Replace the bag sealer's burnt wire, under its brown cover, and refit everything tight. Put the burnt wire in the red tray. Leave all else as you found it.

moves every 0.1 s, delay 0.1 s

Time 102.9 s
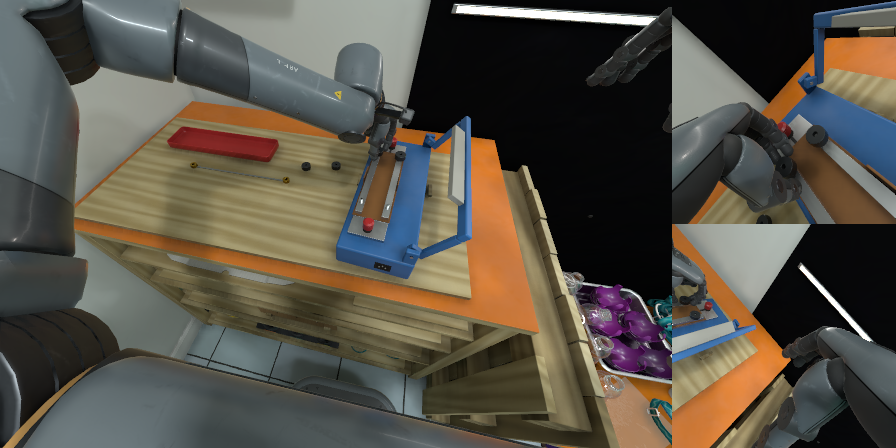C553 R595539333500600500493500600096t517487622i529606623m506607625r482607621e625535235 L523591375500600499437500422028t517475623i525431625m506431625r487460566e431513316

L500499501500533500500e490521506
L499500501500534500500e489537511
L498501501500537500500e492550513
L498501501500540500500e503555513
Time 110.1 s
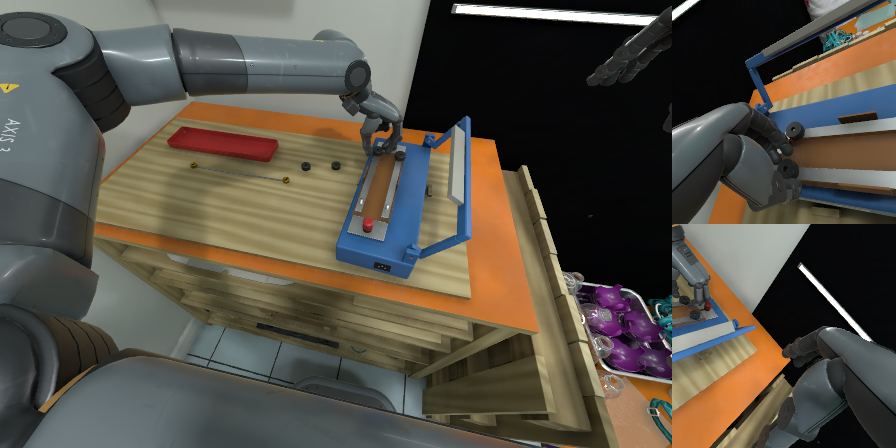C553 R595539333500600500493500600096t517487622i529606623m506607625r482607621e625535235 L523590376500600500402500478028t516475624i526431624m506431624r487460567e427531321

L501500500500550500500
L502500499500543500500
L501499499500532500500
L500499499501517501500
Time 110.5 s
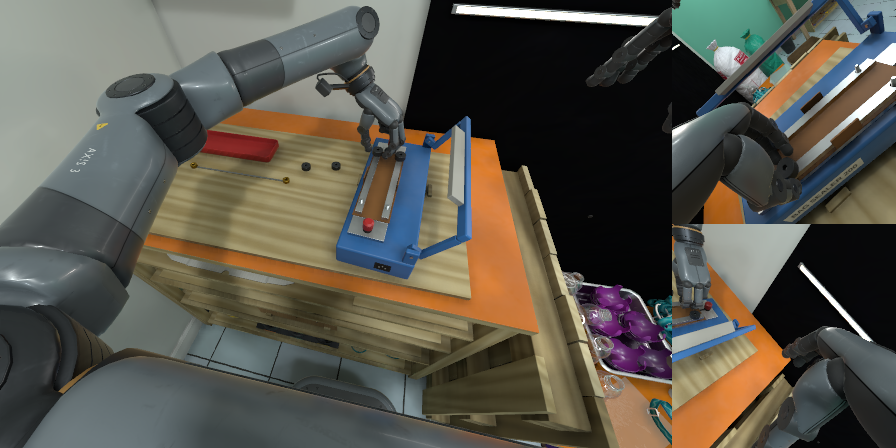C553 R595539333500600500493500600096t517487622i529606623m506607625r482607621e625535235 L522591376501600499414502551028t516475624i526431624m506432624r487460567e448543325

L499499499501506501500
Lm500499501
hold
L501500501
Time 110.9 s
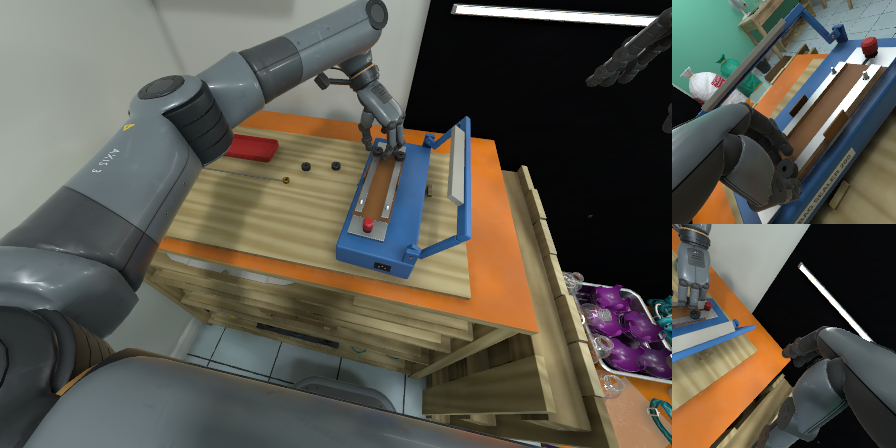C553 R595539333500600500493500600096t517487622i529606623m506607625r482607621e625535235 L522591376501600500419501559028t516475624i526431624m506431625r487460567e450543325

hold
Lt500495500i500504500m500506499
hold
Lt500495500i500504500m500505500
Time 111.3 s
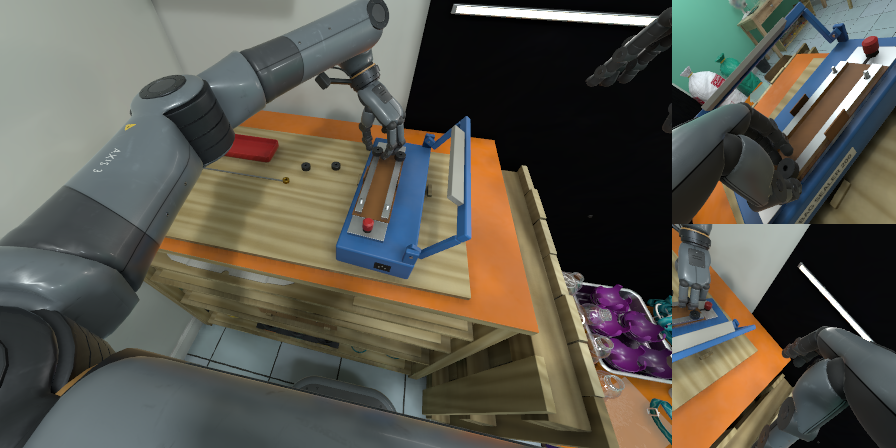C553 R595539333500600500493500600096t517487622i529606623m506607625r482607621e625535235 L522591376501600500419501559023t516473624i525433624m506434625r487460567e450543325

Lt500501500i500504500m500504500
Li500504500m500499500
Lm500499500
Lt501495499i500500499m500502499
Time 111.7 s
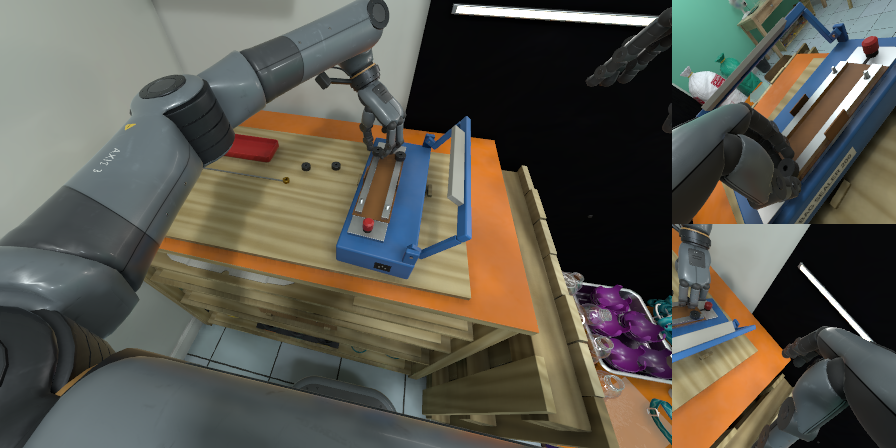C553 R595539333500600500493500600096t517487622i529606623m506607625r482607621e625535235 L522590376501600500419501559021t516474624i525437625m506437625r487460567e450543325

Lt501488497i500503499m500506498r500500498
Lt501487497i500504499m500506498r500500497
Lt501490498
L500500500500494500500t501489497i500505498m500506498r500500497
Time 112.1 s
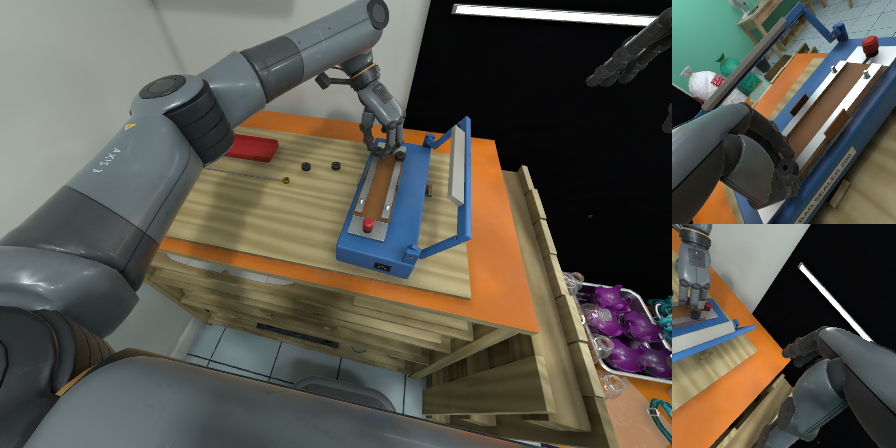C553 R595539333500600500493500600096t517487622i529606623m506607625r482607621e625535235 L522591376501600500419501559017t517471623i525437624m506438624r487459565e450543325

L500500500500482500500t501487497i500506498m500507498r500500497
L500499500500468500500r500500497e458495499
Re500502501 L500500500500456500500r500500497
L500500499500451500500t501486496m500507497r500500497e455477491
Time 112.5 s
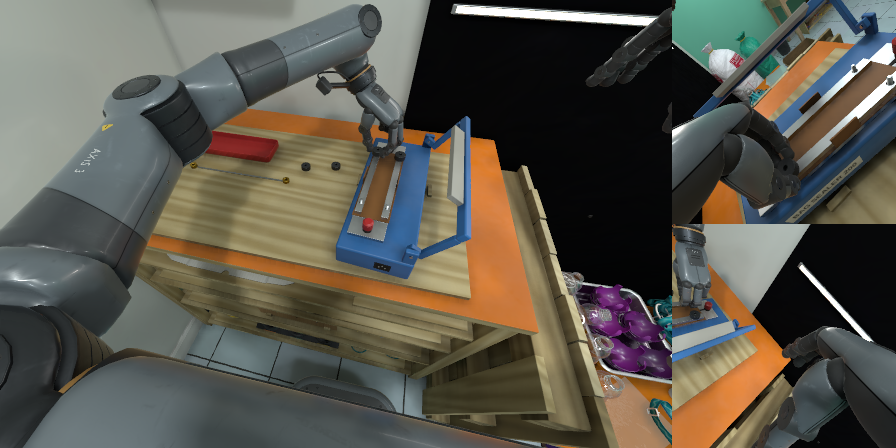C553 R595539333500600500493500600096t517487622i529606623m506607625r482607621e625535235 L523591376500600500404500527017t517471623i525437624m506438625r487459561e435541324

L501499499500454500500t502484495i499507498e471461489
L501500500500458500500t502482494i499509497m500510495r500499498e488448487
L500500500500461499500m500510496r500499498
L500499500500463499500m500509496e502467490
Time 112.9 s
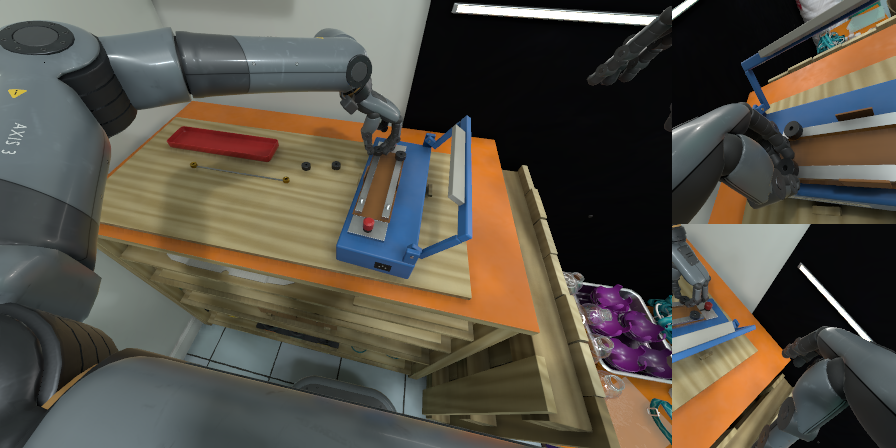C553 R595538333500600500493500600096t517487622i529606623m506607625r482607621e625535235 L523590376500600500408499461016t516471623i525438624m506438624r487459558e427523319

L500499500500464499500r500499499e510472493
L500500500500462500500
L501500500500459500500
L501500500500455501500e524492502
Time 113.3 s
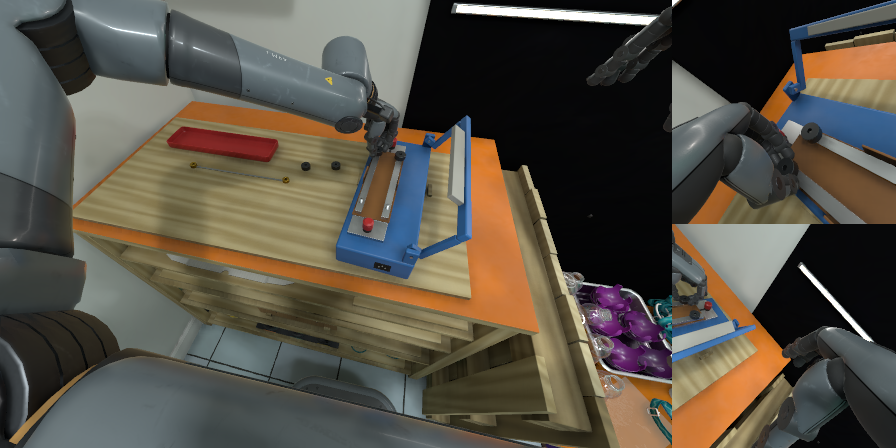C553 R595539333500600500493500600096t517487622i529606623m506607625r482607621e625535235 L523591376501600499443499418016t516470623i525438624m506437624r487458557e431514317

L501500500500450501500
L501500501501447501500e542497503
L500499501501445501500
L500500501500445501500e551506500
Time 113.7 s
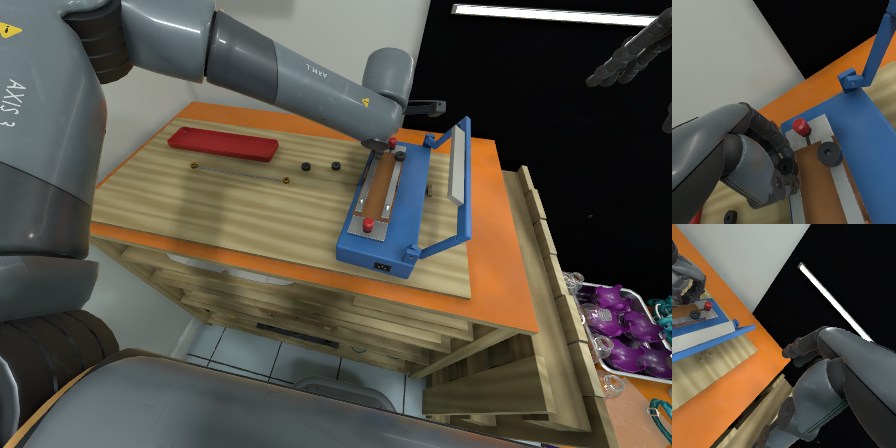C553 R595539333500600500493500600096t517487622i529606623m506607625r482607621e625535235 L523591376501600500515499401016t516470623i525438624m506438624r486458557e448513318

L500500501500445501500
L500499500500449501500
L500500499500460500500e538516497
L500500499500474500500
